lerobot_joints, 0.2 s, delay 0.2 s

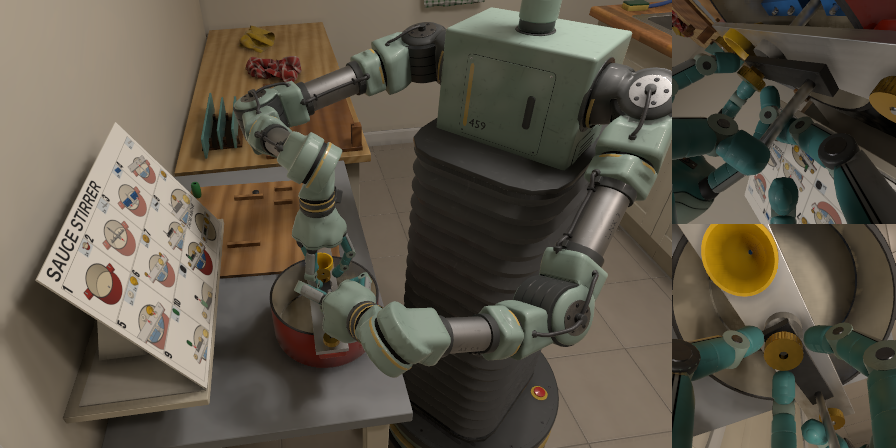R joints 76 32 -76 108 -142 122 128, 467 -130 152, 0 1 -100, 12 99 1, 34, tips 0 -25 146, 21 12 147, -22 12 147. L joints 50 6 -32 68 125 -110 -48, 520 -78 166, -28 -84 -47, 39 35 -85, 10, tips 0 -1 146, 16 -10 108, -16 -10 108. Torso joints 402. Base. Camera 926 350 788, -57 -54 -62, -67 74 -3
{"right_j1.pos": 75.5, "right_j2.pos": 32.3, "right_j3.pos": -76.4, "right_j4.pos": 108.2, "right_j5.pos": -142.4, "right_j6.pos": 122.5, "right_j7.pos": 128.0, "right_grip.pos": 24, "right_thumb_x.pos": 0.0, "right_thumb_y.pos": -24.9, "right_thumb_z.pos": 146.5, "right_index_x.pos": 21.5, "right_index_y.pos": 12.3, "right_index_z.pos": 146.6, "right_middle_x.pos": -21.7, "right_middle_y.pos": 12.2, "right_middle_z.pos": 146.8, "left_j1.pos": 50.1, "left_j2.pos": 5.8, "left_j3.pos": -32.1, "left_j4.pos": 68.3, "left_j5.pos": 125.2, "left_j6.pos": -109.9, "left_j7.pos": -47.8, "left_grip.pos": 7, "left_thumb_x.pos": 0.0, "left_thumb_y.pos": -0.6, "left_thumb_z.pos": 146.2, "left_index_x.pos": 16.2, "left_index_y.pos": -9.6, "left_index_z.pos": 108.5, "left_middle_x.pos": -16.3, "left_middle_y.pos": -9.8, "left_middle_z.pos": 108.4, "t1.pos": 401.6, "forward.pos": 0.0, "left.pos": 0.0, "turn_left.pos": 0.0}

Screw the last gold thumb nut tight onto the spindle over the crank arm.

{"right_j1.pos": 82.8, "right_j2.pos": 33.0, "right_j3.pos": -86.5, "right_j4.pos": 108.0, "right_j5.pos": -131.9, "right_j6.pos": 111.2, "right_j7.pos": 77.8, "right_grip.pos": 24, "right_thumb_x.pos": 0.0, "right_thumb_y.pos": -24.4, "right_thumb_z.pos": 146.4, "right_index_x.pos": 21.4, "right_index_y.pos": 12.1, "right_index_z.pos": 146.5, "right_middle_x.pos": -21.7, "right_middle_y.pos": 12.6, "right_middle_z.pos": 146.7, "left_j1.pos": 50.1, "left_j2.pos": 5.8, "left_j3.pos": -32.1, "left_j4.pos": 68.3, "left_j5.pos": 125.2, "left_j6.pos": -109.9, "left_j7.pos": -47.8, "left_grip.pos": 7, "left_thumb_x.pos": 0.0, "left_thumb_y.pos": -0.6, "left_thumb_z.pos": 146.2, "left_index_x.pos": 16.1, "left_index_y.pos": -9.6, "left_index_z.pos": 108.1, "left_middle_x.pos": -16.0, "left_middle_y.pos": -9.7, "left_middle_z.pos": 108.3, "t1.pos": 401.6, "forward.pos": -0.1, "left.pos": 0.0, "turn_left.pos": 0.0}
